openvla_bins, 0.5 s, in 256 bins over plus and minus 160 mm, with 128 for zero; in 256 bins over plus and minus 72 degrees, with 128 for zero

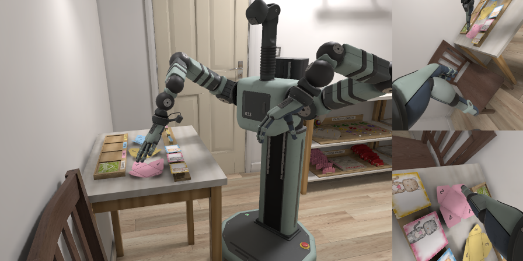R -137 88 1084, 29 85 45, -81 47 -36, 24, tips 47 87 63, 22 118 85, 3 129 85, -15 122 82. L 231 19 800, 4 95 32, 100 -5 3, 81, tips 13 10 103, 18 -89 104, 3 -89 105, -11 -90 102. Base. Camera 476, -3 -95 -31

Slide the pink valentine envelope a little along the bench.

150 128 122 129 139 132 74 128 128 128 128 128 128 128 128 128 128 128 128 128 128 128 128 128 128 255 128 128 128 128 128 128 128 128 128 128 128 128 128 128 128
